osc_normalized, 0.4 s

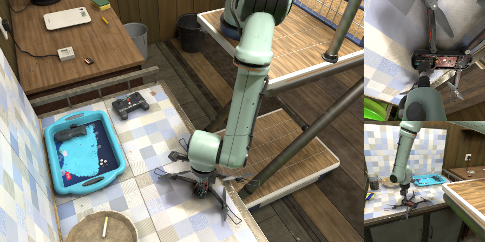R 628 341 735, 0 0 -100, -60 -80 0, 40. Camera 872 731 1533, -28 -61 -74, -91 42 0

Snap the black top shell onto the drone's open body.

[0.244, -0.301, 0.300, 0.004, 0.002, -0.065, -1.00]
